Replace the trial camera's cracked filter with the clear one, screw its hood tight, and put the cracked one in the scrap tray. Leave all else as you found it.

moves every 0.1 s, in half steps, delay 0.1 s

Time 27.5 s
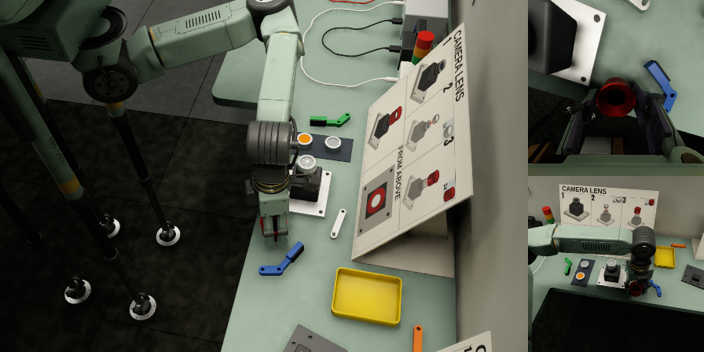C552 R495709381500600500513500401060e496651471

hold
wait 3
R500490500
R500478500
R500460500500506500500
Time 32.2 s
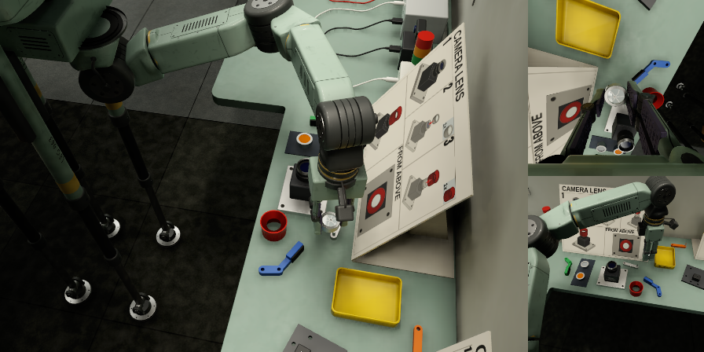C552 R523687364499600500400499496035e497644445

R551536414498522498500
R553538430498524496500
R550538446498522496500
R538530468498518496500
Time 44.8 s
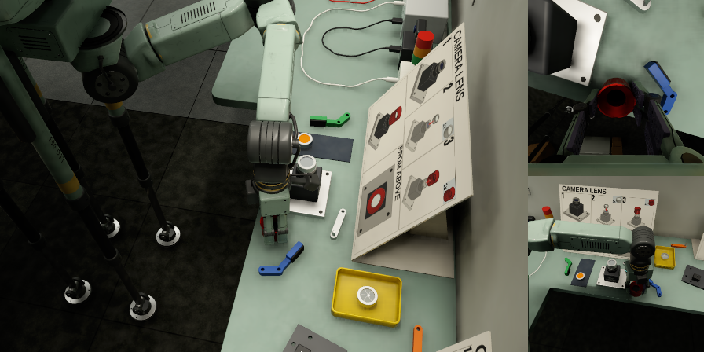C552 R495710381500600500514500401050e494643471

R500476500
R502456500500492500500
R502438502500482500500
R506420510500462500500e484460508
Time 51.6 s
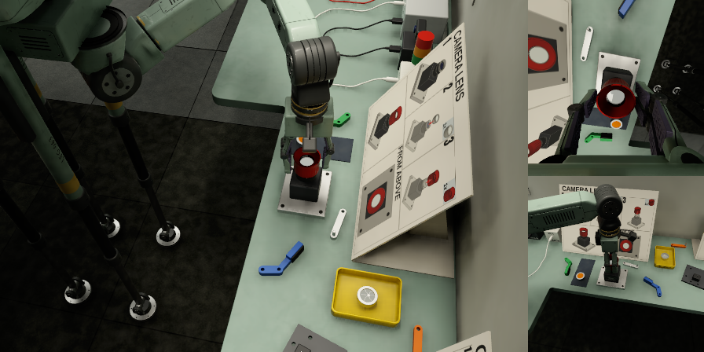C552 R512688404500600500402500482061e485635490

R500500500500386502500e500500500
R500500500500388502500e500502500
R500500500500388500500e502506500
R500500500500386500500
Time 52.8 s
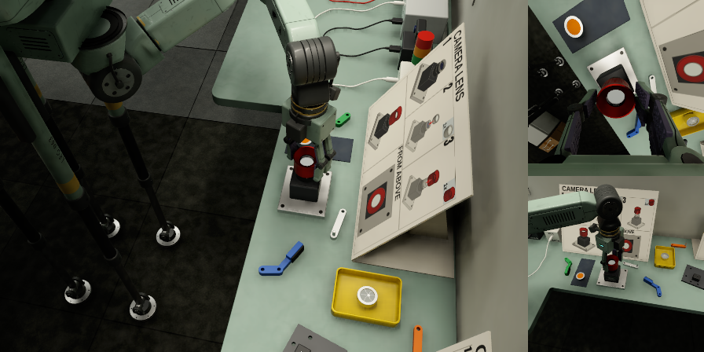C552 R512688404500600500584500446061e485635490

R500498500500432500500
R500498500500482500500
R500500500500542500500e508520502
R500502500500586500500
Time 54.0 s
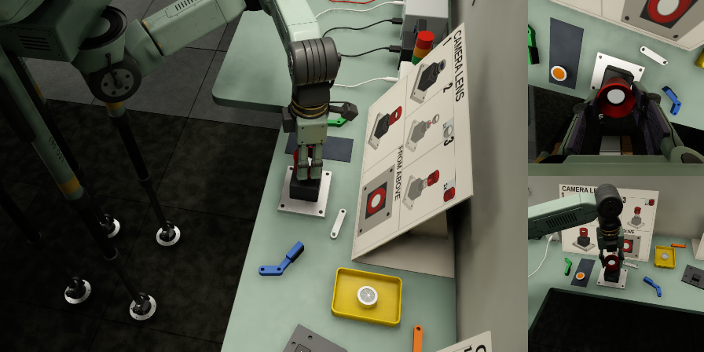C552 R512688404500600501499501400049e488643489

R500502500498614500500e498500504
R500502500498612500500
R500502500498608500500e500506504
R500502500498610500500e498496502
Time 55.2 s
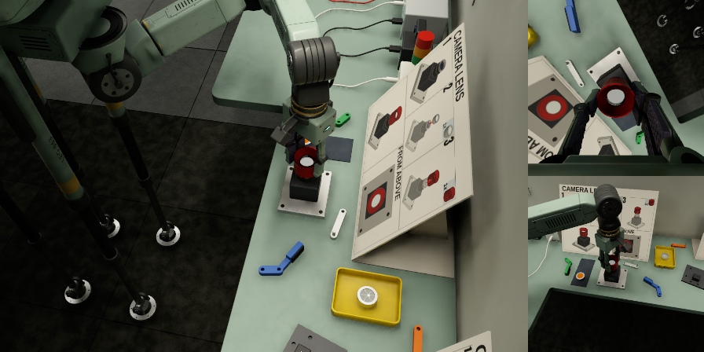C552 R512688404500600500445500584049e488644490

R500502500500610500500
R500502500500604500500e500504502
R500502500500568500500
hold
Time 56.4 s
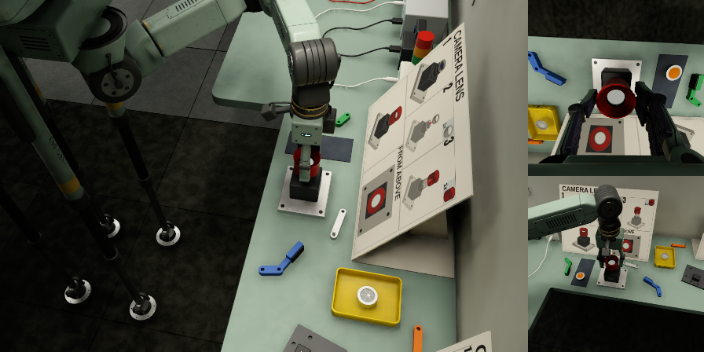C552 R512688404500600500509500600061e488644490

R500500500500390500500e484458504
R500500500500390500500
R498500500500390500500e492482502
R500500500500390500500e496494502
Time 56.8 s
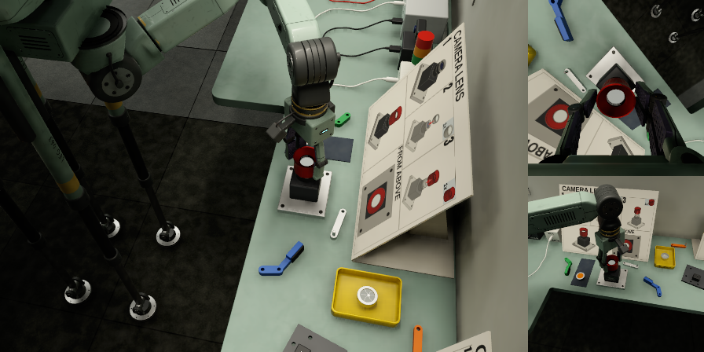C552 R512688404500600500428500569060e485635490

R500500500500390500500e496492500
R500500500500388500500e500500500
R500500500500388500500e502506502
R500500500500390502500e504510502
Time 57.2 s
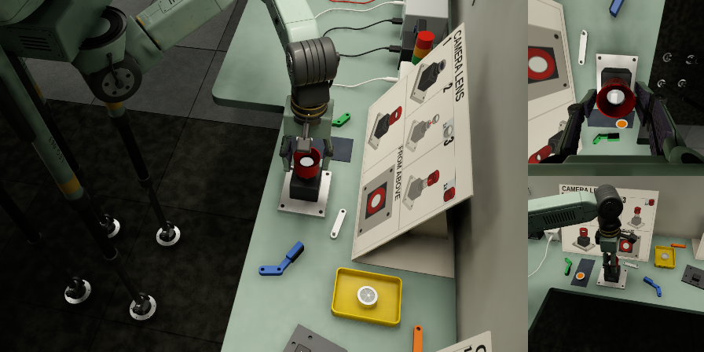C552 R512688404500600500400500496060e485635490

R500500500500388500500
R500500500500390500500e500502500
R500500500500390500500e500502500
R500500500500390500500e502504500
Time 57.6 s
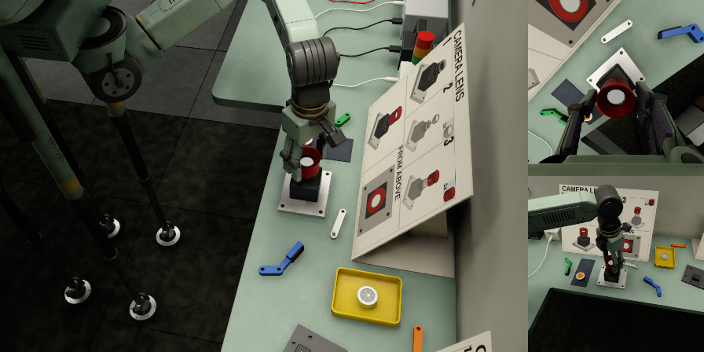C552 R512688404500600500435500424060e485635490

R500500500500388500500e500498500
R500500500500390500500e502506500
R500500500500388502500e502504500
R500500500500388502500e498496500
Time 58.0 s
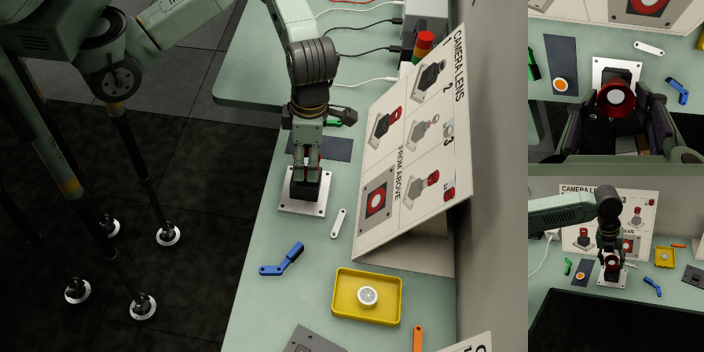C552 R512688404500600500500500400060e485635490

R500500500500390500500e500500500
R500500500500390500500e498496500
R500500500500390500500e502504500
R500500500500388500500e500500500
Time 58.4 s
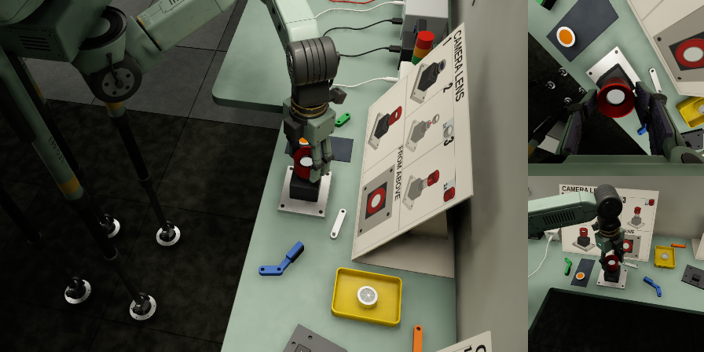C552 R512688404500600500572500431060e485635490

R500500500500398502479
R500500500500436502500
R500500500500482500500
R500500500500540500500
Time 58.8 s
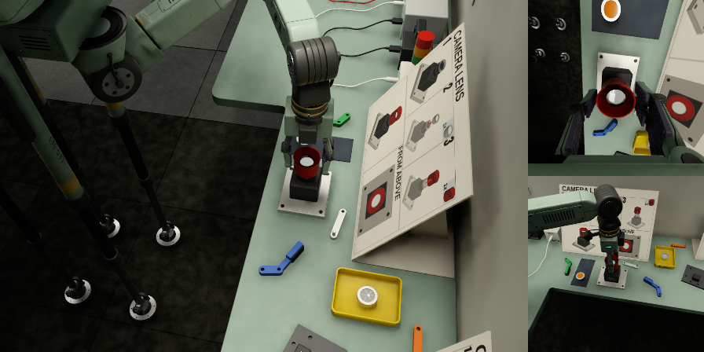C552 R512688404500600500600500493057e484632490

R500500500500586500500
R500500500500608500500
R500500500500614500500
R500500500500610498500e514540500
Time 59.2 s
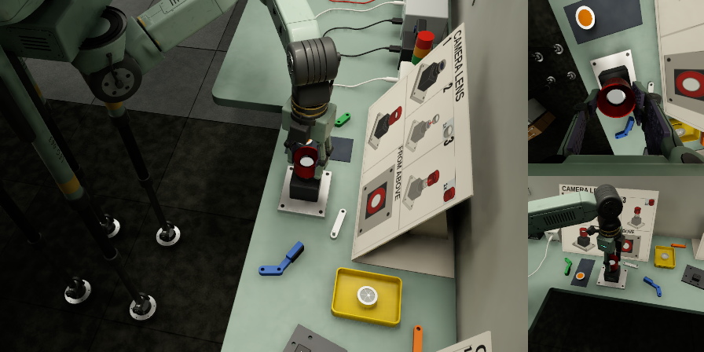C552 R512688404500600500578500438050e486639490

R500500500498612500500
R500500500498610500500
R500500500498610500500e500502502
R500500498498612498500
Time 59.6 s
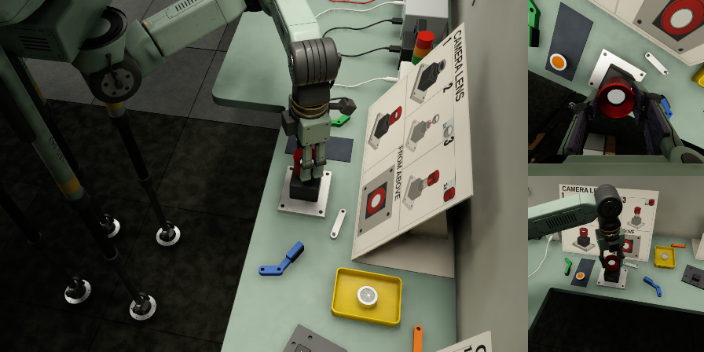C552 R512688404499600500508500400050e488644490

R500500498498612498500e498496502
R500500498498610500500e498496502
R500500500498608500500
R500500500498612500500e498500504
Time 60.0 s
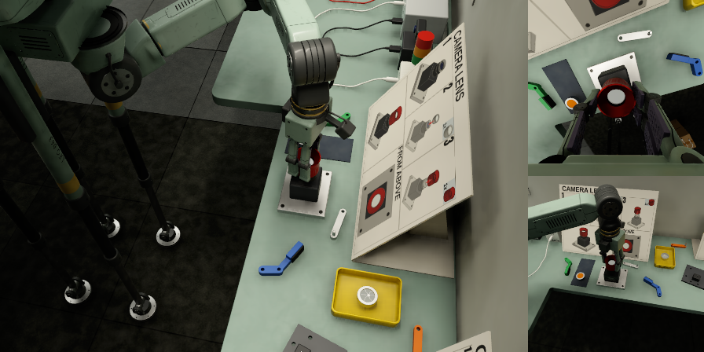C552 R512688404500600500433500426050e488644490

R500500498498610500500
R500500498500610500500e502506500
R500500500500614500500e498494500
R498500500500610500500
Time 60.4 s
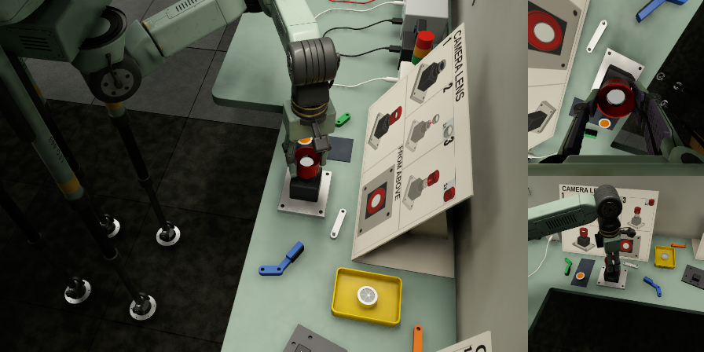C552 R512688404500600500400500498050e488644490

R498500500500608500500e500498500
R498500500500610500500e498494500
R498500500500610500500
R500500500500612500500e500498498
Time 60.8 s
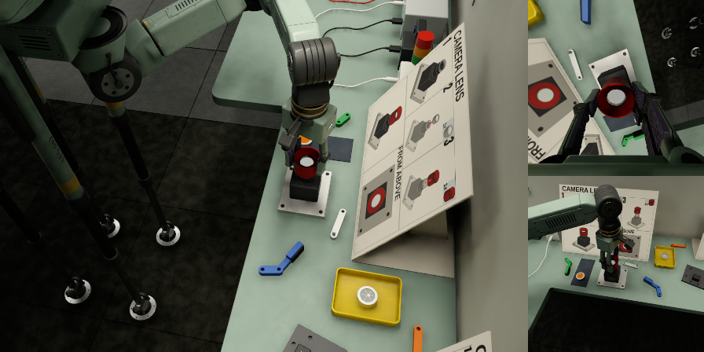C552 R512688404500600500430500571050e488645490

R498500500500612500500e498494502
R498500500500612500500e502506500
R500500500500604500500e498496502
R500500500500566500500
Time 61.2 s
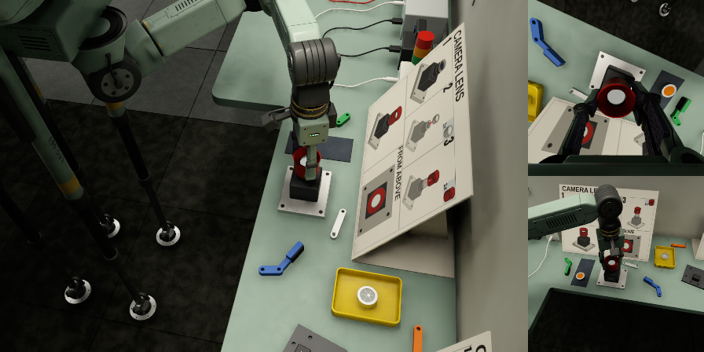C552 R512688404500600500502500600050e488644490

R500500500500526500500
hold
hold
R500500500500500500514
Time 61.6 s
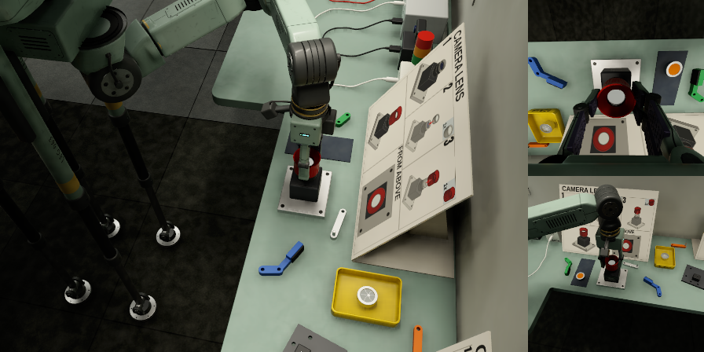C552 R512688404500600500523500597050e488643490

R500500500500492500511
R500500500500454500500
R500500500500414500500
R500500500500392500500e484460504
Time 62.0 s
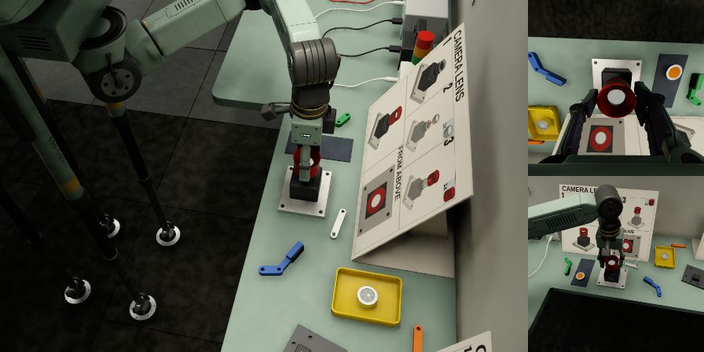C552 R512688404500600500510500600061e488642490

R500500500500390500500
R500500500500390500500e488470502
R500500500500388500500e496492502
R500500500500392500500
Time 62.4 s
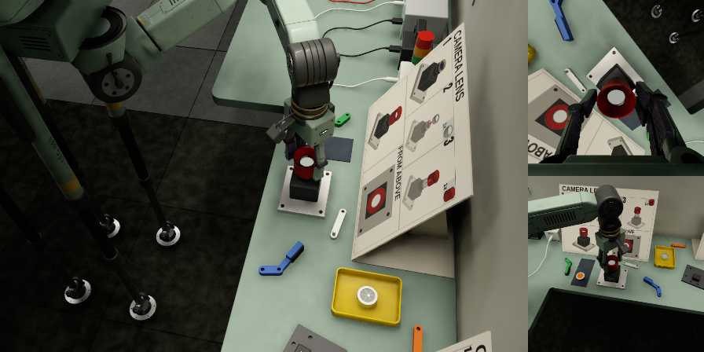C552 R512688404500600500427500569061e485635490

R500500500500392500500e502506502
R500498500500388500500
R500500500498390500500e504512502
R500500500500388500500
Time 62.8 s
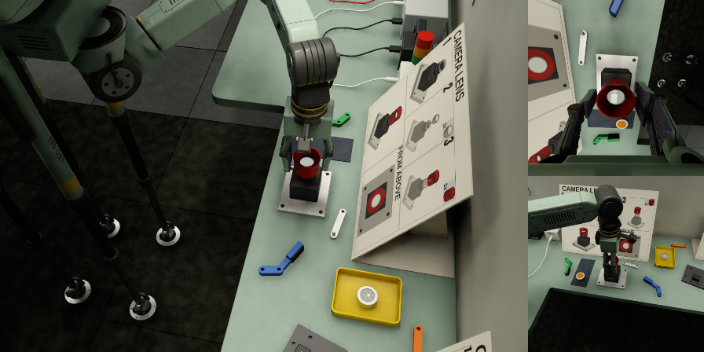C552 R512688404500600500400500495061e485635490

R500500500500390502500e502506500
R500500500500388500500e500502500
R500500500500390500500e498496500
R500500500500392500500e502504500
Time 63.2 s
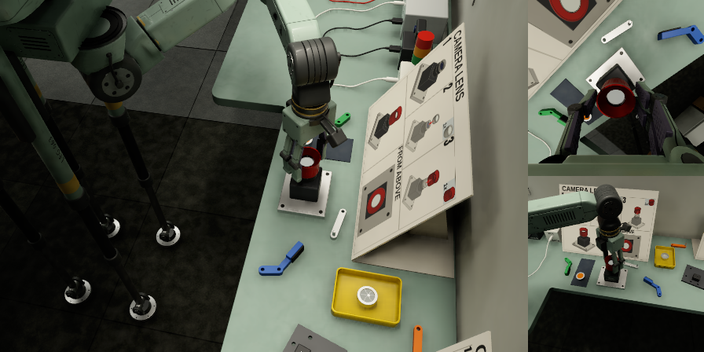C552 R512688404500600500428500430061e485635490

R500500500500390500500
R500502500500390502500e500500500
R500500500500390502500e500500500
R500500500500390500500e504510500
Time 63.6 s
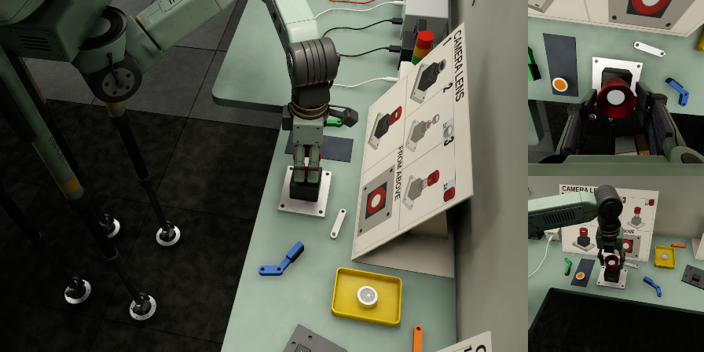C552 R512688404500600500501500400061e485634490

R500500500500388500500e500500500
R498500500500390500500e500502502
R500500500500390502500e500500500
R500500500500392502500
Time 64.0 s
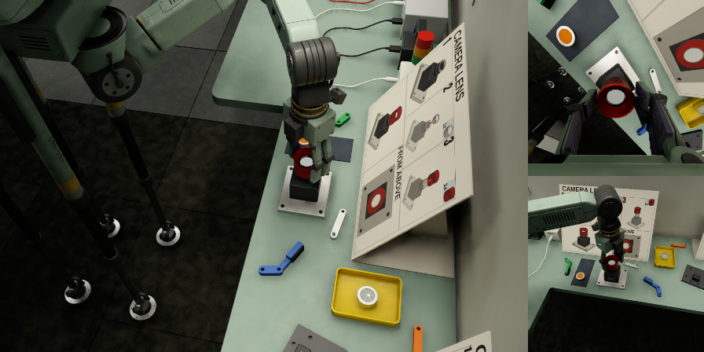C552 R512688404500600500579500439061e485635490

R500500500500394500479e488470496
R500498500502434500500
R500500500500482500500
R500500500500540500500
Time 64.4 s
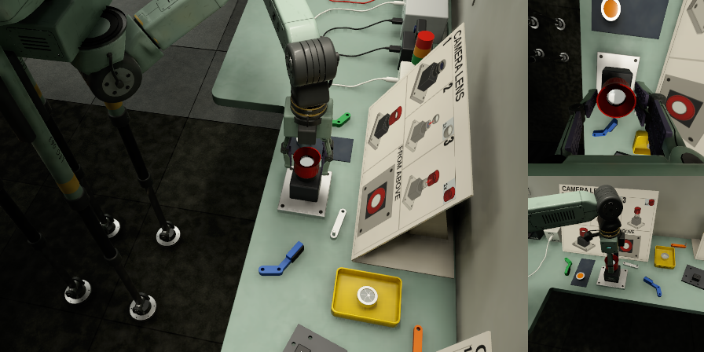C552 R512688404500600500600500493056e483631490

R500500500500582500500
R500500500500602500500
R502500500500606500500e516542502
R502500500500606500500
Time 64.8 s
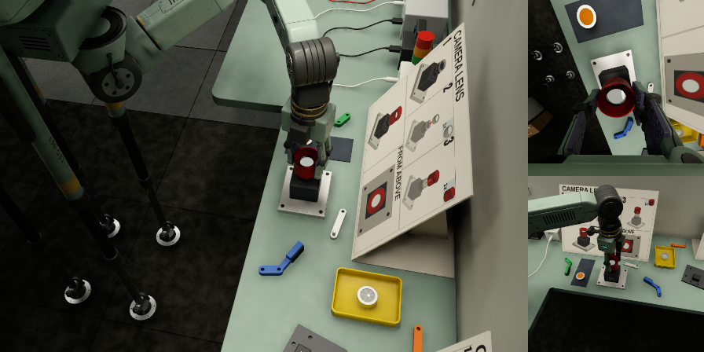C552 R512688404500600500580500440050e486638490

R502502500500604500500
R502502500500606500500
R502502500498606500500
R502502500498604500500e502506500
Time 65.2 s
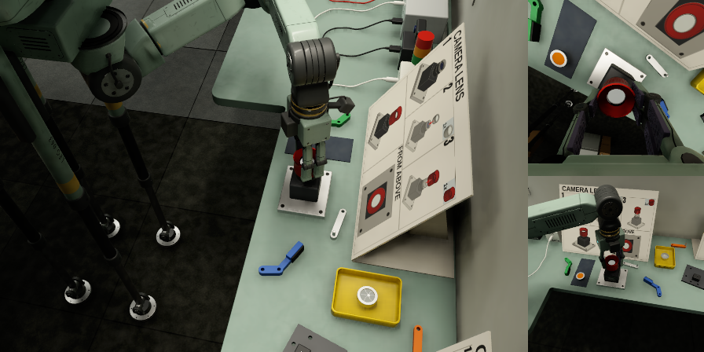C552 R512688404500600500515500401050e488644490

R502502498498604500500
R500502498498606500500e502506500
R500502498498606500500e498494500
R500502498498608500500
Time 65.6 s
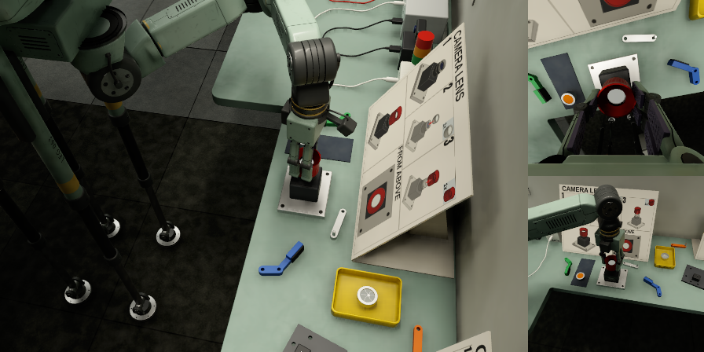C552 R512688405500600500451500413050e489645490

R500502498498606500500e502510500
R500502498498606500500e498496500
R500502498498604500500
R500502498500606500500e500498500
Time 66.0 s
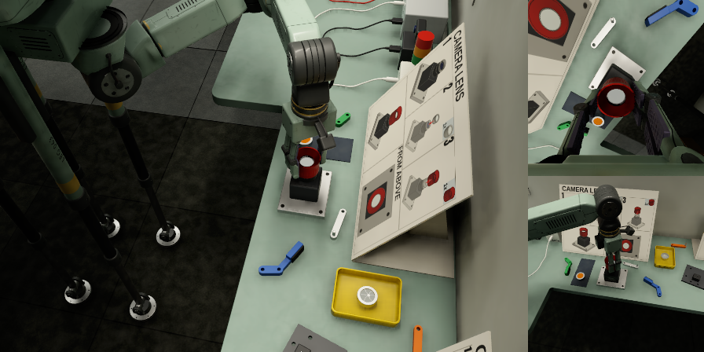C552 R512688405500600500404500472050e488644490

R498502498500606500500e498494502
R498502498500606500500
R498500498500606500500e500502502
R498500498500604500500e498494502
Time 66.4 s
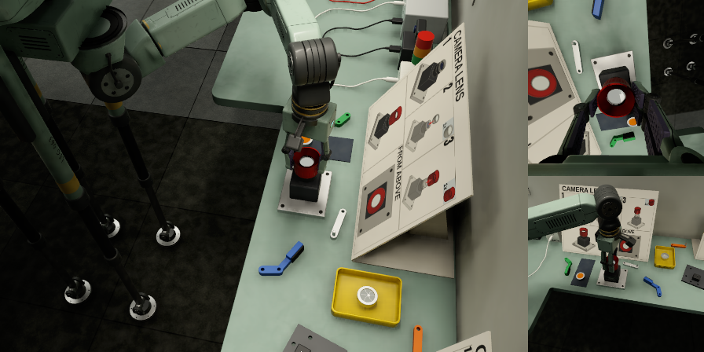C552 R512688404500600500417500556050e488645490

R498502498500606500500
R498502500498606500500e498496502
R498502500498602500500
R498502500498592500500e500506502
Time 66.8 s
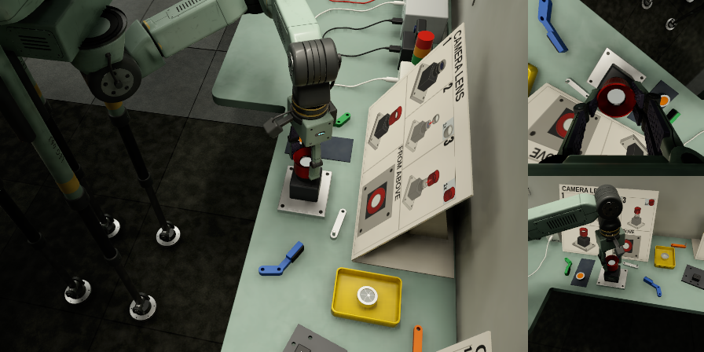C552 R512688404500600500479500598050e488644490

R498502500500572500500
R500500500500542500500
R502500500500518500500
hold
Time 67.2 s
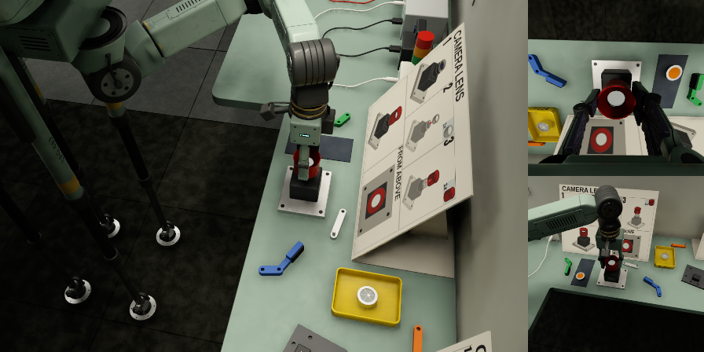C552 R511688404499600500521500598049e489646490

hold
R504500498498526498500e494484504
R504500498498546498500e492480506
R504500498498536498500
